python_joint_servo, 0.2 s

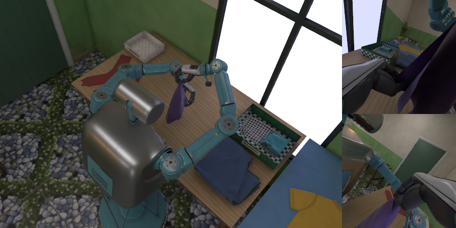R joints 111 16 -71 70 143 -80 -44, 448 42 373, -29 29 -91, -30 88 37, 0, tips 14 44 122, 21 55 124, 5 54 124. L joints 83 28 -74 71 132 -72 -6, 493 28 153, -74 -41 -53, -52 85 7, 0, tips 15 -43 123, 22 -54 125, 4 -53 123. Torso joints 223. Base. Camera -347 -609 1538, 43 38 -82, 69 -72 3
right.servo_j([1.940, 0.276, -1.237, 1.228, 2.488, -1.402, -0.775])
right.gripper.move(0.000)
right.move_thumb(0.014, 0.044, 0.122)
right.move_index(0.021, 0.055, 0.124)
right.move_middle(0.005, 0.054, 0.124)
left.servo_j([1.442, 0.493, -1.287, 1.233, 2.307, -1.252, -0.106])
left.gripper.move(0.000)
left.move_thumb(0.015, -0.043, 0.123)
left.move_index(0.022, -0.054, 0.125)
left.move_middle(0.004, -0.053, 0.123)
torso.move(0.223)
base.move(0.000, 0.000, 0.000)

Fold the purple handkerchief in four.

right.move_thumb(0.017, 0.057, 0.116)
right.move_index(0.020, 0.043, 0.119)
right.move_middle(0.005, 0.050, 0.122)
left.move_thumb(0.016, -0.051, 0.120)
left.move_index(0.021, -0.047, 0.122)
left.move_middle(0.005, -0.053, 0.123)
